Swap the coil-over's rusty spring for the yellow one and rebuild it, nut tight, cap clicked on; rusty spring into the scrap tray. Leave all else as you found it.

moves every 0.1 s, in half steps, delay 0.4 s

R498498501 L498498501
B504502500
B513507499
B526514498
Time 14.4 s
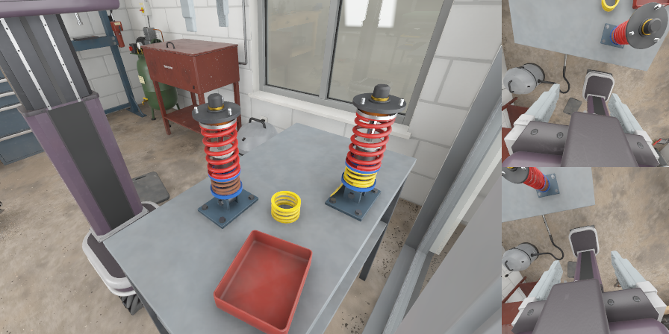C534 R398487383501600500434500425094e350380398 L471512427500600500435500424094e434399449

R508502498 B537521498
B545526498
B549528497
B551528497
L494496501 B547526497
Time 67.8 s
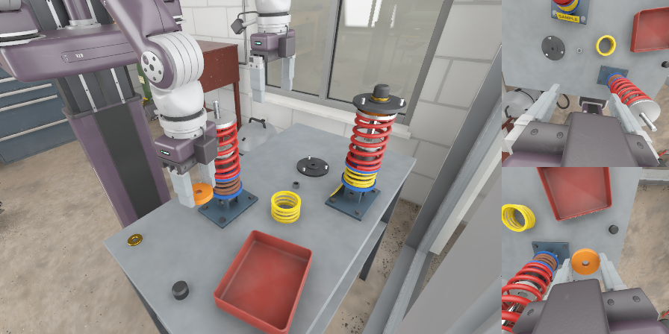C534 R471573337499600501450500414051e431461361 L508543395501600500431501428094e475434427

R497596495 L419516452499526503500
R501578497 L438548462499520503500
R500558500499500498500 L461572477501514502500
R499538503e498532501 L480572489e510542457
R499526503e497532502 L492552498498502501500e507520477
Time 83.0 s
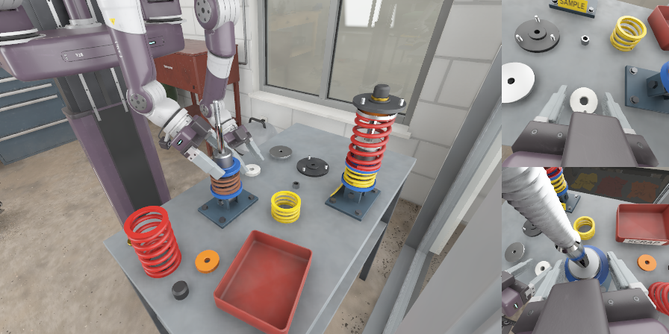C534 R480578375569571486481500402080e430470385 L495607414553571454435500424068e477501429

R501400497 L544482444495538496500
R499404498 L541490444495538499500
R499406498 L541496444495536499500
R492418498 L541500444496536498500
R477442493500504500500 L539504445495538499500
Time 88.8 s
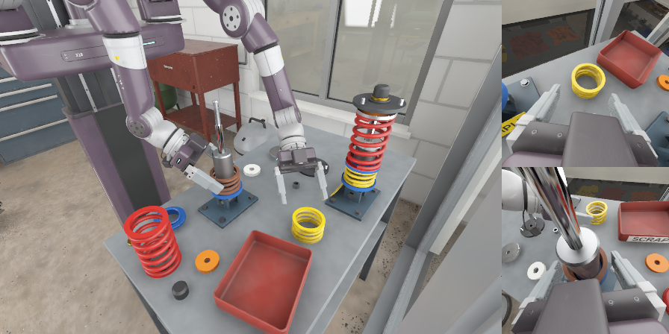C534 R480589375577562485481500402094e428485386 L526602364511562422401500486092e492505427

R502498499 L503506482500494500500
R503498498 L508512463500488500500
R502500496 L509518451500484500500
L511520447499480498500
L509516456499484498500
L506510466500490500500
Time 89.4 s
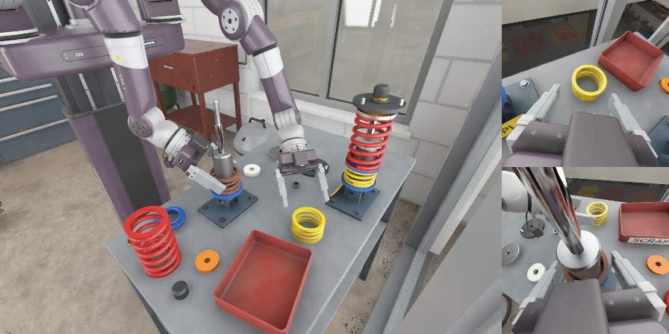C534 R481589375577562485481500402094e428485386 L527603361513562422401500483092e491506427

L502504483
hold
hold
hold
hold
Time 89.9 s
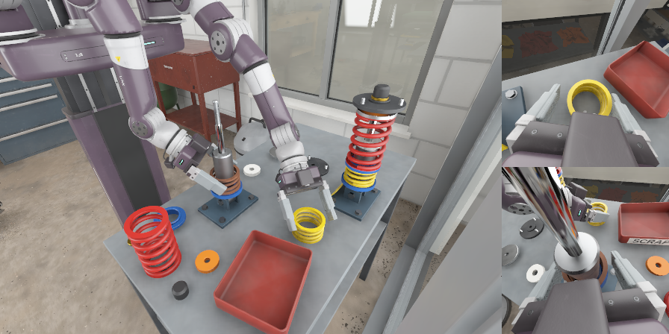C534 R481589375577562485481500402094e428485385 L530608350522562425404499471092e484517422

R498498501500500500460 L498496501499500498460
R498498501500500500460 L498496501499500498460
R498498501500500500460 L498498501500500500460
R497498499500500500490 L498498501500500500490
R497484499500500500490 L498498501500500500490
R498458501500500500490 L497498499500500500490
R498430501
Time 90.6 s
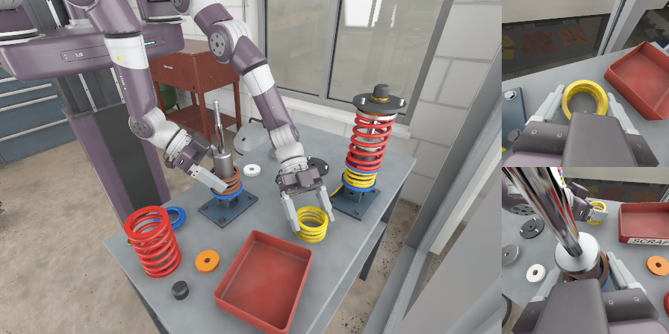C534 R481589375577562485481500402074e428485385 L530608350523561424404500471074e484518422

R498408501
R500396500 L497498502
R502396499499500498500
R502394499
R502396499
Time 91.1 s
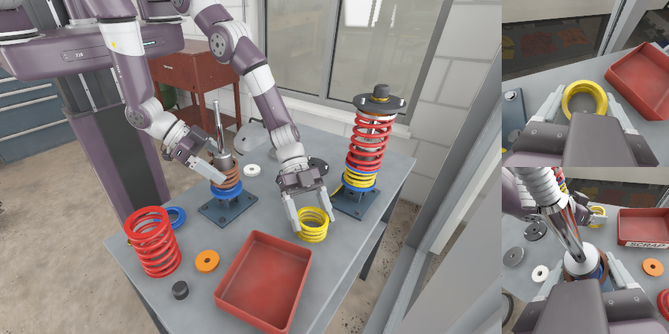C534 R481581375577562485481500402074e427477385 L531608349523561424404500471074e484518422

R502394499
R502392499
R502398499
R502404496
R510426481499504498500 L497484502
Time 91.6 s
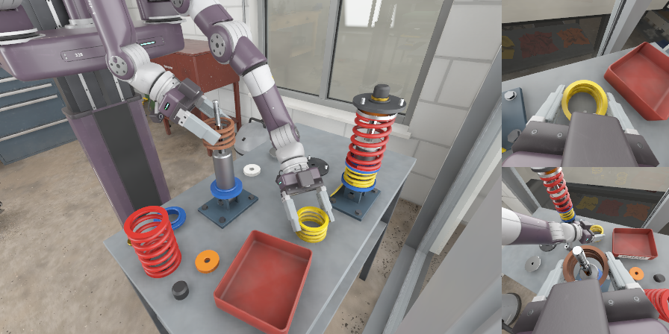C534 R481554375577562485481500402074e419451387 L530608350523561424404500471074e484518422

R518462455499510498500 L497462502502498499500
R525498432500514500500 L499430498500494500500
R531526417500518500500 L494406501500492500500
R532542412499518498500 L489392504500492500500
R530552413499518498500 L482390508500490500500
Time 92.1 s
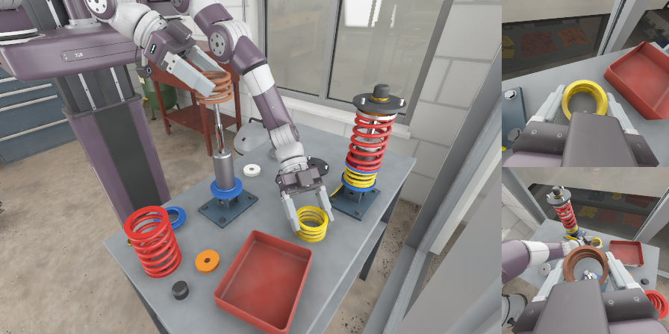C534 R482528372577562483479500402074e407431388 L530606350523562425404500471074e485513421

R527560419499516498500 L477394509498486501500
R526566422499514498500 L474398511498478501500
R524570426499514498500 L471404514498472501500
R521574430499514498500 L464404518500470500500
R520578435497514499500 L455404522499476498500
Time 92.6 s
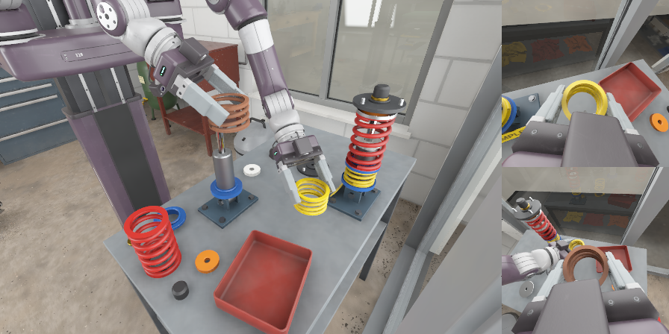C534 R492539349573562472464500407074e418445377 L527581352530562428408500462074e483482418

R519584441498518501500 L447406524499484498500
R516588444500520500500 L443410526
R514590452499520498500 L440416528498502501500
R512596461499518498500 L434420529498508501500
R508598470499514498500 L428424531500510500500
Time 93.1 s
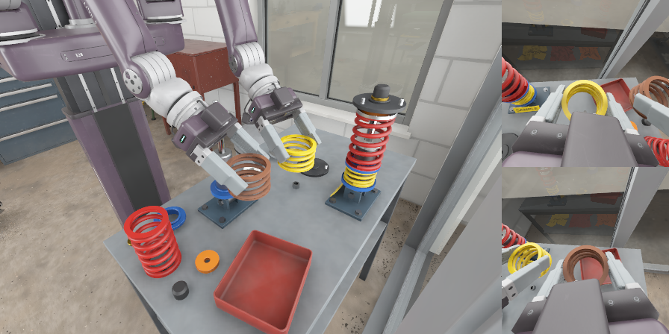C534 R498558331570562463454500411074e426463368 L519558356545562436418500442074e472460418

R503594482500508500500 L422430534500510500500
R499588494500504500500 L418438534499512498500
R497574499 L414454536499514498500
R497560502 L414472536498516501500e464466530
R498542504 L431494529498514501500e482482506
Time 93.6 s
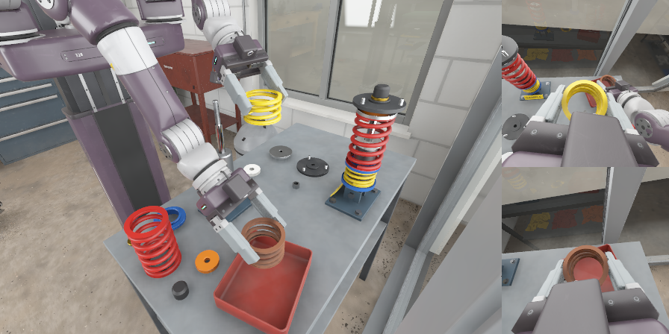C534 R503588317562562452439500421074e432498364 L500535366544562435417500444074e455434430

R498526504 L461516516
R499514503 L482520506
R500504500 L494510501500502500500
hold
hold
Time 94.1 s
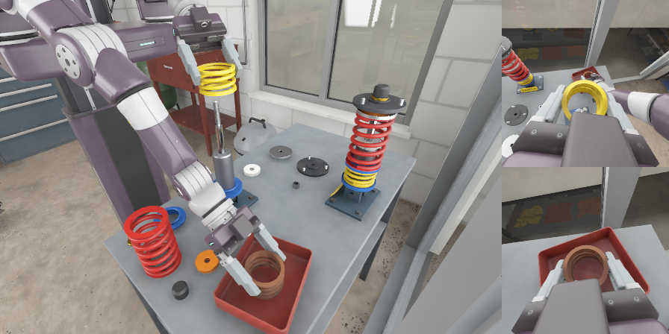C534 R503605316561562451438500422074e429514365 L481527374537562430411500454074e448427436

hold
R497504502500500500515 L502504496
L506518494
L504544495500498500500
R497500502 L499568498
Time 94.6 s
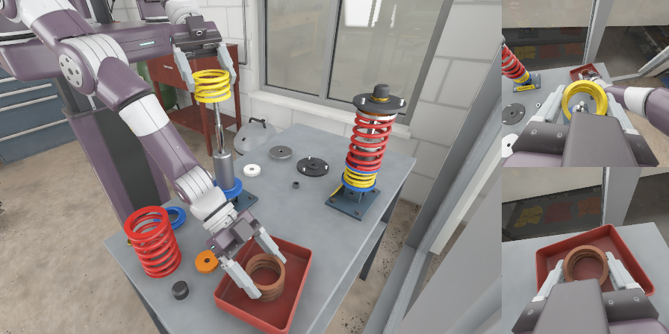C534 R503606316562562451438500422074e429517365 L479530375535562430411500455074e448429434

R498480501 L498584501
R500448500 L498590504
R498422504 L496590505
R492406507501498502500 L496590505
R485398511502496503500 L496592505
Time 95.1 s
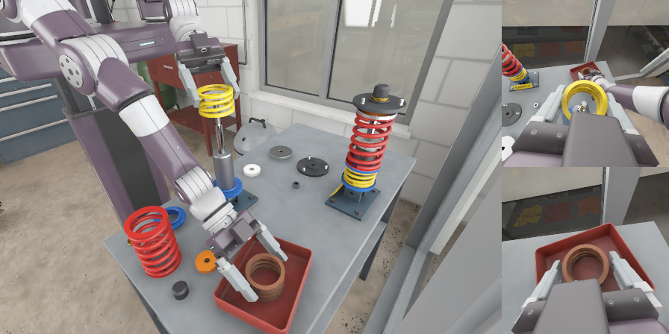C534 R503607316562562451438500422089e429517365 L480540373536562430411500454074e451437427

R477398516502496503505 L496592505
R466404525502494503500 L496590505
R455408531501490502500 L496586505
R446416538501488502500e460404512 L497568506
R436428544502488503500 L496546505
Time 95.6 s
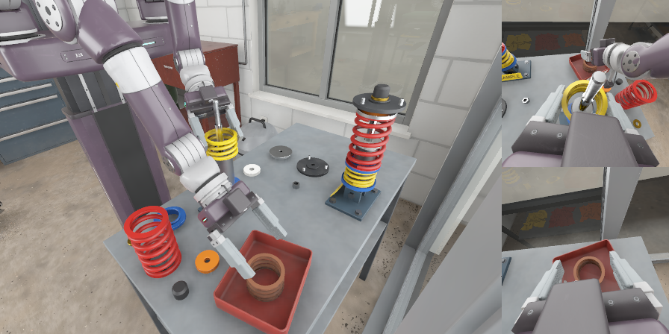C534 R501583318562563453439500420090e431486364 L480568373536562430411500454074e457466415

R428444551502490503500 L498530504
R421460555502492503500 L499520503
R414478559 L499510503
R412496560501498502500
R416516558502498503500
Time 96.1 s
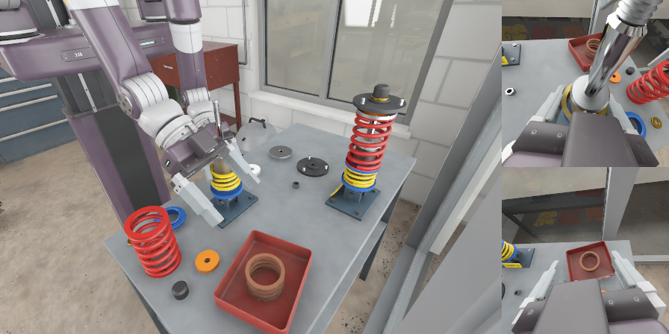C534 R489563327565564459447500415094e423464366 L480587373536562430411500454074e458482413

R418532557
R421546555502500503500
R424554552
R429562548501500502500
R432566546501498502500
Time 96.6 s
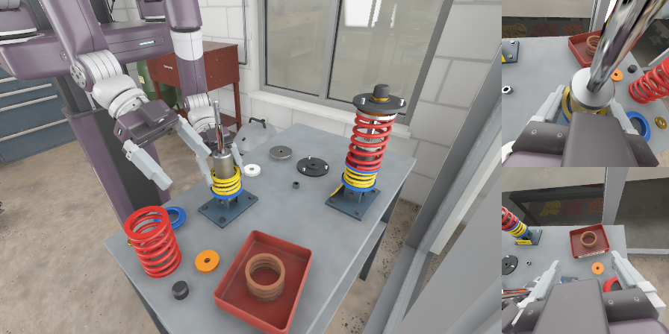C534 R466559342565566462450499413094e414453372 L480589373536561430411500454074e459485413

R436570544502496503500e516578495
R440576544502494503500
R445580541501494502500
R448580537501494502500 L498502501
R455578533502494503500
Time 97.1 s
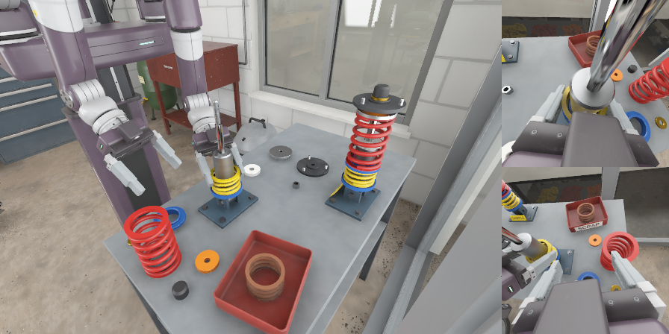C534 R446575355563568463450499413094e414466374 L480589373536561430411500454074e459485413

R467572526502494503500
R486550513
R501528502
R504512500
Re507504492
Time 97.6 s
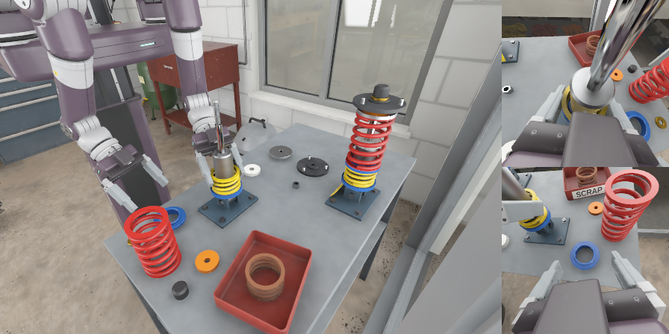C534 R432597366563570468455499411094e415491375 L480589374536561430411500454074e459485413

hold
hold
R517508493 L500504500501500502514
R532516484
R542520480
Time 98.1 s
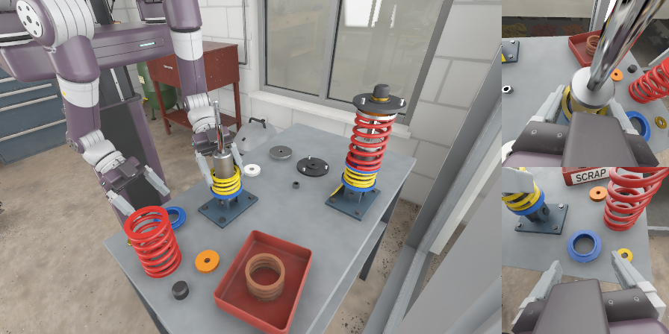C534 R431605367563571469457500410094e414499376 L479589374536561430411500454074e459485413

R547522477 L498502504
R540518481 L487498521
R528512488 L479488543
R513504495 L469480562
R502500499500500500460 L466482573502500499486
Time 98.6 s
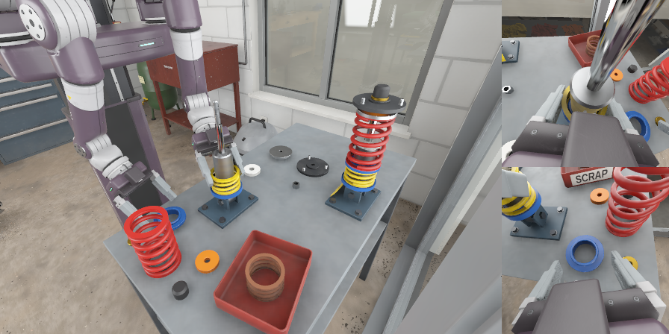C534 R437608364564571469457500410094e415500375 L479589374536561430411500454074e459485413

R500496500500500500460 L478492585503494501500
R499498503500500500460 L495506595504486502500
R501498502500500500490 L508518604506478503500
R500498500500500500490 L515526609506474503500
R498498501500500500490 L524532604506468503500
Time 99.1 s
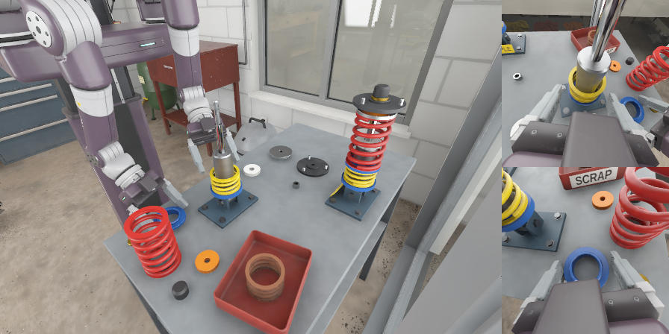C534 R444611361563571469457500410080e417502374 L473586386536562430411500454074e457482416

R498494501 L530540596507466505500
R498474501 L535552572506468506500
R498450501 L541558546505474504500
R501424502 L533546518504484502500
R504404502499498498500 L520528498
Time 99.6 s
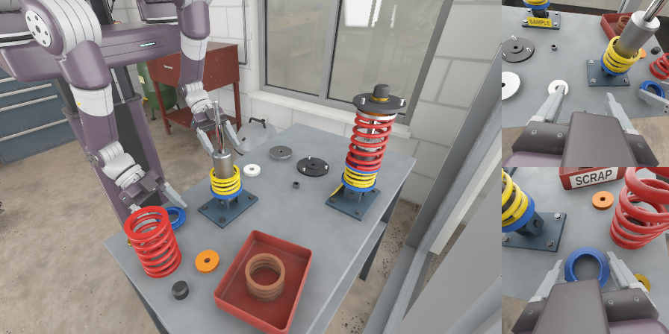C534 R444611361563571469457500410080e417502374 L476592413547567443423500437074e465489426

R505398501 L508512493
R508396502499498498500e501400502 Le499500494
R512396505499496498500
R517398506499496498500
R523398507500496500500
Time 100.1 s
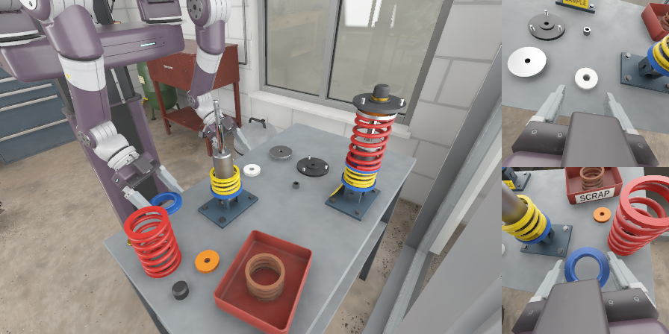C534 R444595361563571470457500410080e418486374 L484604423554570454436500423074e471499433

R525400511500494500500
R530400512499492498500
R536404514499490498500
R545406518502490499500
R553410520502488499500
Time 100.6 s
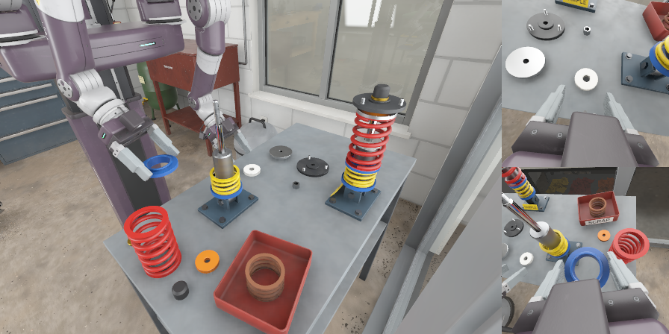C534 R448567362564571472460500408080e416457377 L485605423554571455436500423074e471500433

R564420523500486500500
R573430527500486500500
R581450532499486498500
R581474532499486498500
R560498523500490500500
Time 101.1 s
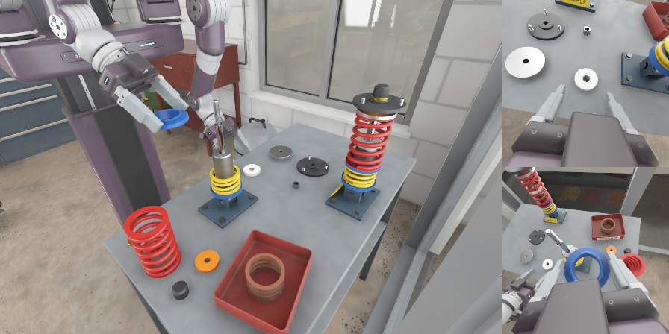C534 R461540367567571479470500405080e405430386 L485605423554571455436500423074e471500433

R530514512502494499500
R510512506
hold
R497498502
hold
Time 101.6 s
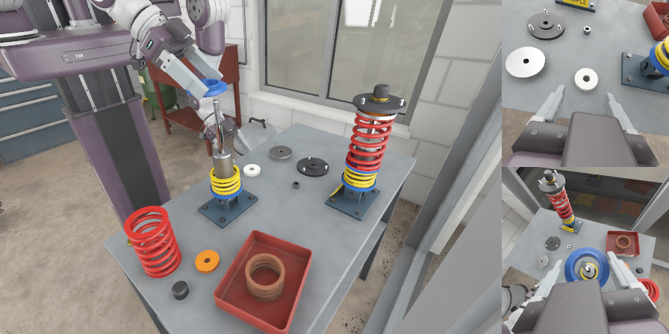C534 R480532374569571486480500402080e410430389 L485605423554571455436500423074e471500433

hold
hold
R500518500 L512506488
R501542502 L525514479
R501568502 L534520471
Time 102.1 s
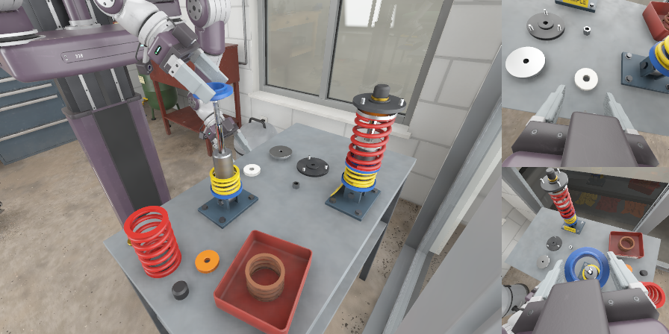C534 R481533375569571487481500402080e410430389 L485605423554571455436500423074e471500433

R498588501 L539522468
R497596502 L532518472
R496594500 L521510481
R494576501 L510504489
R494558501
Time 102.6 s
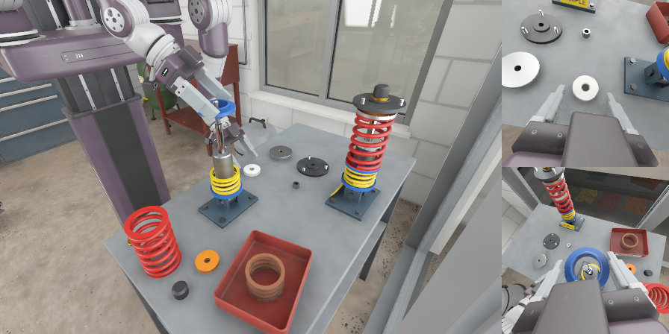C534 R482548375569571487481500402080e419442387 L492609417554571455436500423074e473502432

R494540501
R496524500
R498510501
R498502501
hold
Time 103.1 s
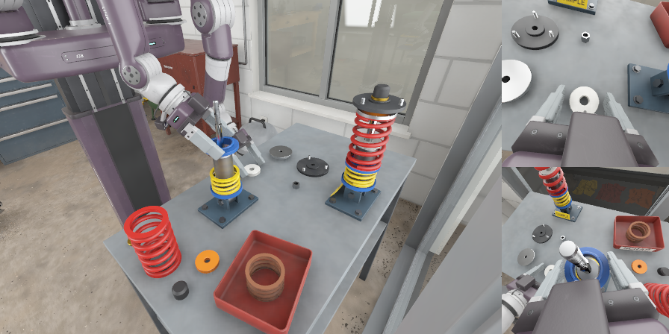C534 R481568375569571487481500402080e427459386 L495611414554571455436500423074e474503431

hold
R497518499 L498498501500500500460
R497538499 L498498501500500500460
R498550501 L498498501500500500460
R498550501
R497540502
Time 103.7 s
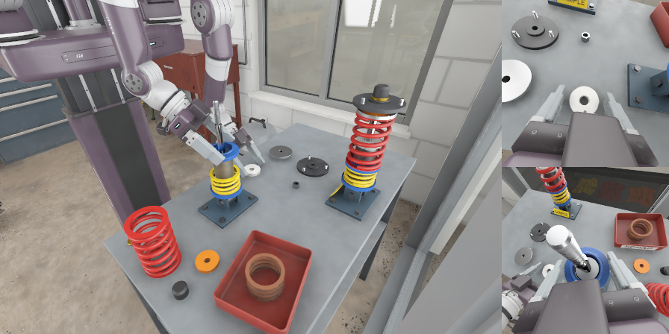C534 R481569375569571487481500402080e428461385 L495611414554571455436500423074e474503431

R496526500 L498494501
R497512499 L498472501500500500460
R498502501500500500514 L497444499500500500490
L498416497500502500490
L499398494500502500490
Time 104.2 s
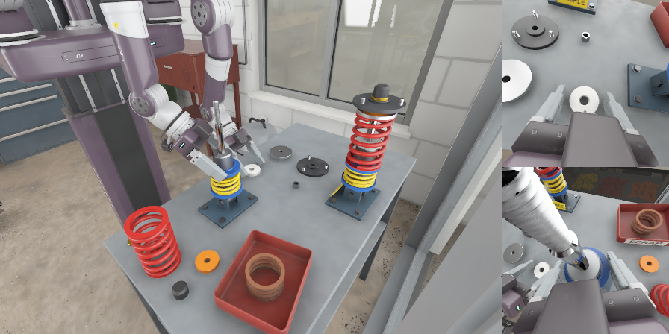C534 R481583375569571486481500402080e431474385 L495611414554571455436500423054e474502431

L497390490499502498500
R494496501 L493386488499504498500
R474490503 L493388483499506498500
R452486509 L491388480500508500500
R434482513 L488390475500508500500
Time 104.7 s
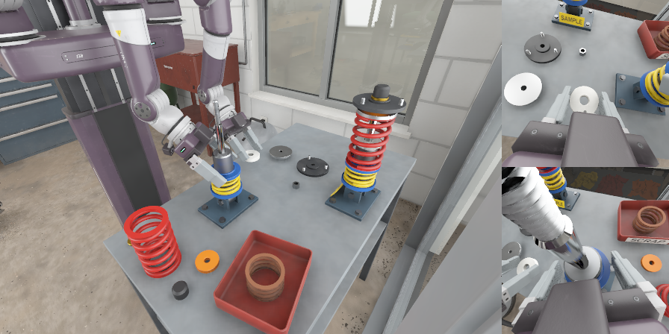C534 R482584375569571486481500402094e431475385 L495591413553571454435500424054e474479430

R425480511 L486392469499510498500
R426480497500504500500 L482394462499512498500
R429480477500512500500 L478396455500514500500
R425478455500520500500 L476402447500518500500
R421476440500526500500 L473406437498520501500
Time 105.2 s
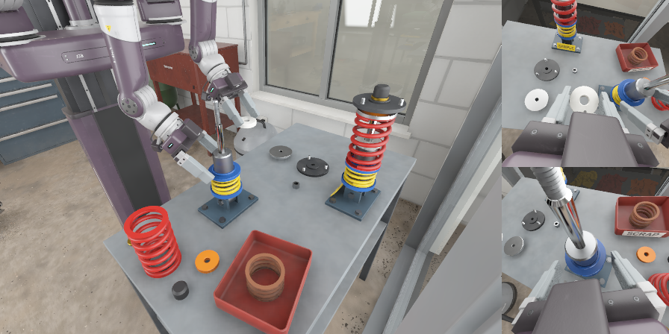C534 R472581377569571486481500402094e429471385 L493564409551571452431500428054e468454432

R422478430499530498500 L467418427498522501500e454436520
R422484423499534498500 L462434418500524500500
R429490418498538501500 L460464412500524500500
R440498417498536501500 L463496417500522500500
R460514419500532500500 L474520443498516501500
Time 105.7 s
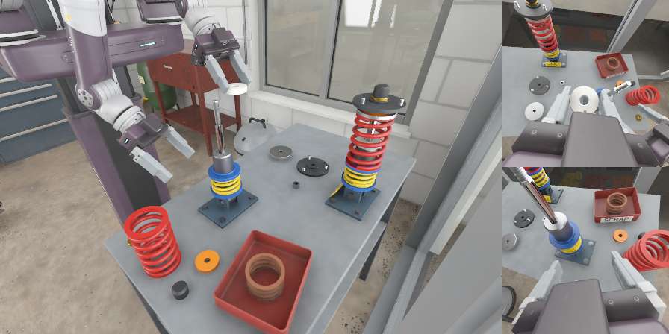C534 R452575368567571478468500405094e422466378 L488537396544571445422500438054e454428439

R480528430500524500500 L487532473498508501500
R499528454498514501500 L495522491
R507520477 L497506499
R506510494
hold
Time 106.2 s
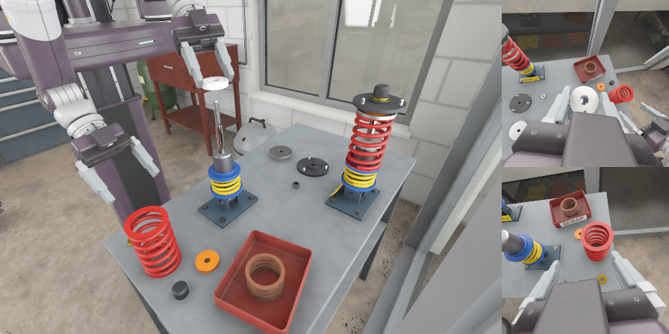C534 R435576345556571457439501421094e412468361 L479532375533571438411500454054e449427432

hold
R500498500
hold
hold
hold
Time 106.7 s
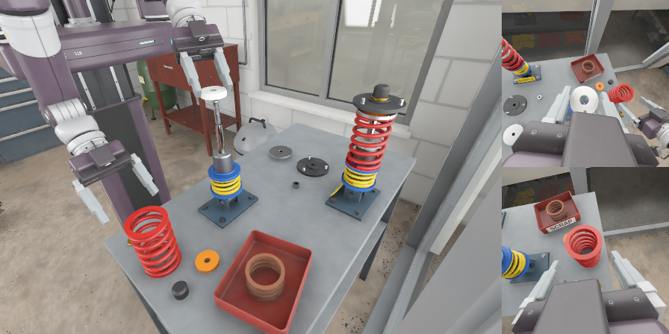C534 R436580340554571454436500423094e412471360 L479534374532571437411500455054e449427431

L499498505
hold
hold
hold
R511506491 L500510500
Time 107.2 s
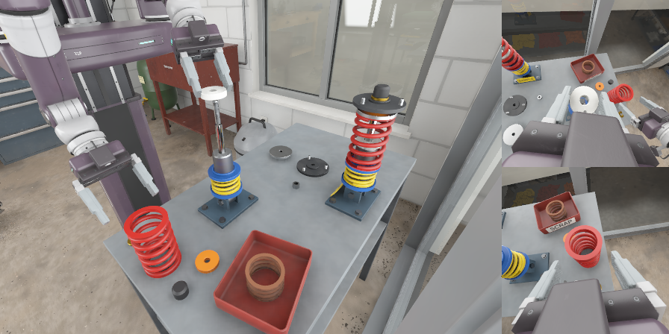C534 R436580340554571454436500423094e412471360 L479534374532571437411500455054e449428431

R525516479 L503526501
R534520471 L503542501
R536522470 L500556500
R532518475 L498554501
R522512482 L498544504
R509504492 L496530505
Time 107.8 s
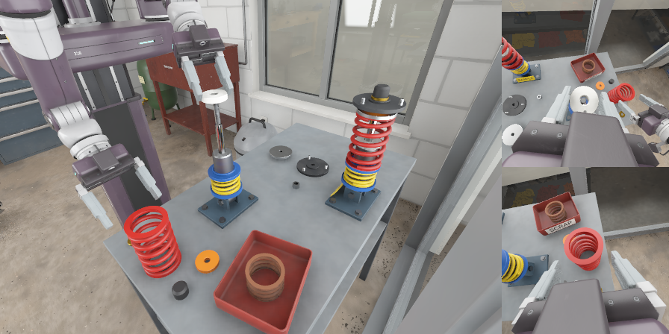C534 R439581337554571454436500423094e413472359 L479537375532571437411500455054e451430429

L498520504
L499510503
L499502503
hold
hold
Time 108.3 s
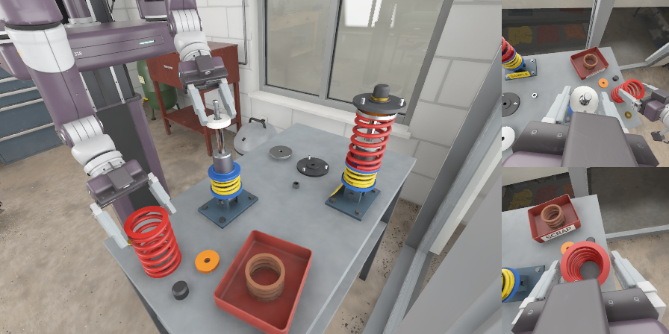C534 R446586331554571454436500423094e415476357 L479550374532571437411500455054e454441422

R499498503500500500460 L499520503
R499498503500500500460 L499544503
R498498501500500500460 L499562503
R500498500500500500490 L499566503
R500498500500500500490 L498550504
R500494500500500500490 L498530504
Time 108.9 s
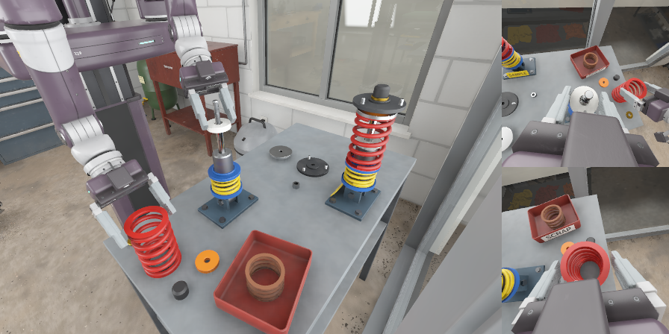C534 R446586331554571454436500423094e415476357 L479553375532571437411500455054e455444421

R500474500 L499514503
R501448502 L499502503500500500514
R503420505
R505398509498498497500
R512390512498496497500
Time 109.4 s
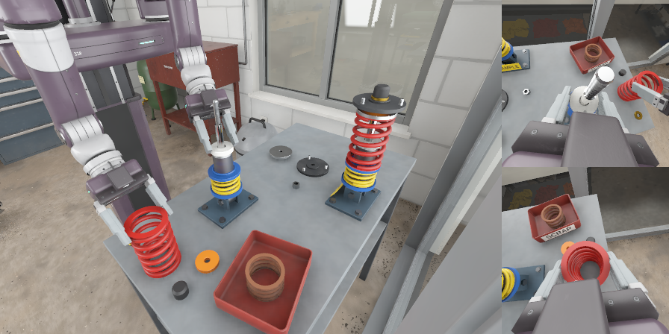C534 R446586331554571455436500423080e415476357 L479568375532571437411500455054e458458415

R516392516496494498500 L495496507
R519396521496492498500 L486492524
R524394525498490497500 L479488543
R525398532498488497500 L473484562503498501500
R530400536496486498500 L476486574506496503500
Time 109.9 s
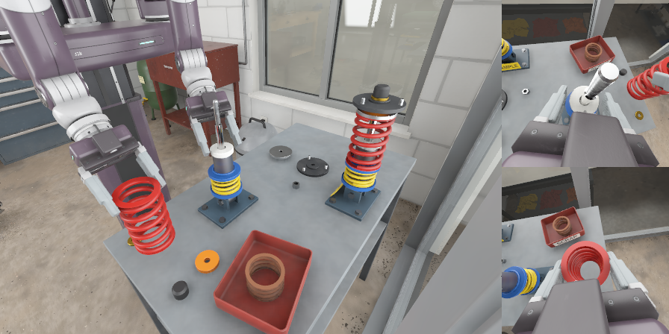C534 R447565333554572456437500423080e412454361 L479568375532571437411500455068e458458415

R533404541496486498500 L500498579513488506500
R537406543498484497500e454446552 L527514582517478509526
R542410548498482497500 L544524579519474512500
R545412553498480497500 L551528572520472514500
R548416558498480497500 L555530567520468514500
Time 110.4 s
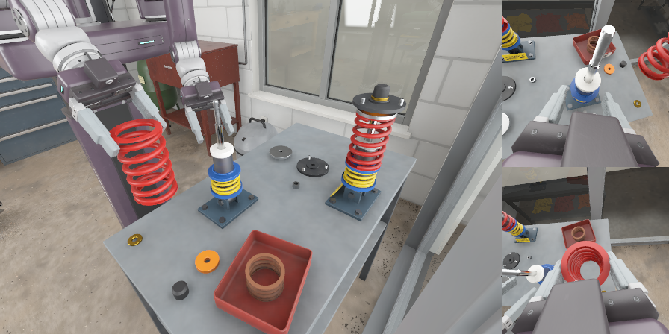C534 R453539341557572462445500417080e403431374 L474565387532573439412500453068e457454419

R549422560497480495500 L554530566518468515500
R553430567497478495500 L557532562516470516500
R556438572498476497500 L559534561516470516500
R556456572499476498500 L559536558516470519500
R550478566498480497500 L559538558516470519500
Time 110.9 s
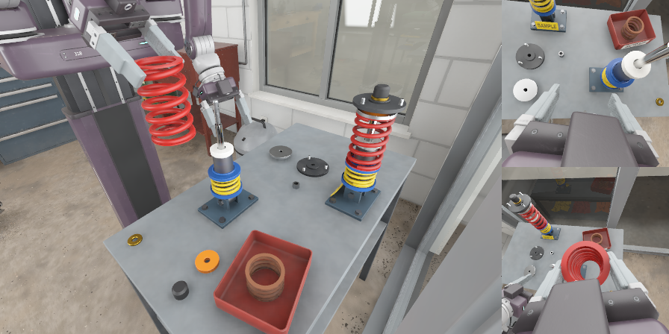C534 R464517354563572472459500409080e392417386 L485572407534585461425500434094e468453426

R532502544498486497500 L561542557514472520500
R513514522 L561546557513474522500
R502510511 L561550557514474524500
R498498504 L559554554513474522500
L552564546511478523500
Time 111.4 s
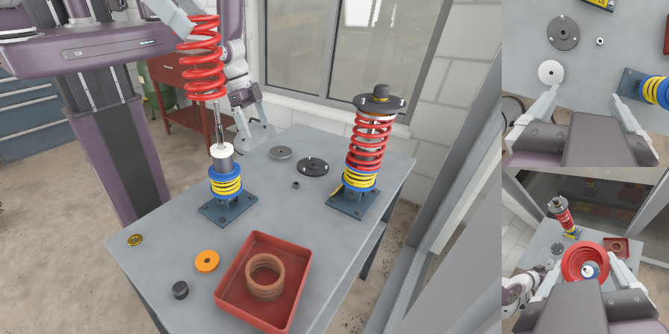C534 R478505372568572485478500402080e392414392 L500582423527595482446499416094e483458434

L540568537509486523500
L523554524505492516500
L508534509503496505500
L499516503
hold
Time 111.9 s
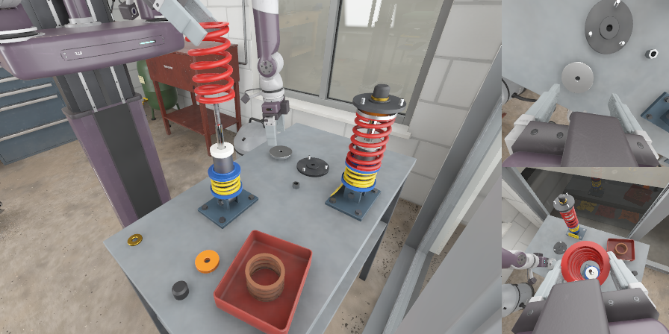C534 R480508375569571486481500402080e395415392 L516597437507600497467500406094e497472444

hold
hold
R496510500 L498514501
R493532500501500502500 L497528499
R493558500 L497528499
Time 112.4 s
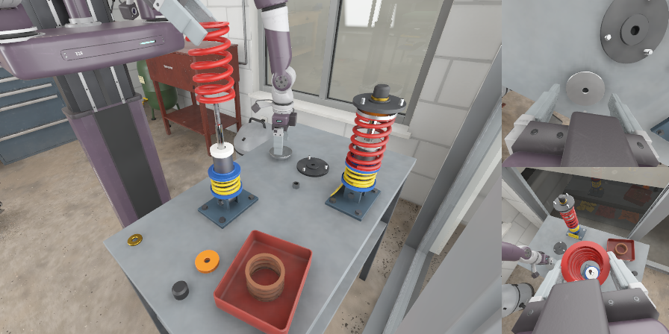C534 R480508375569571486481500402080e395415392 L520606440500600500471500404094e500482446

R496576500 L497522499
R492588502
R492586502 L498500501
R492570502
R492548502
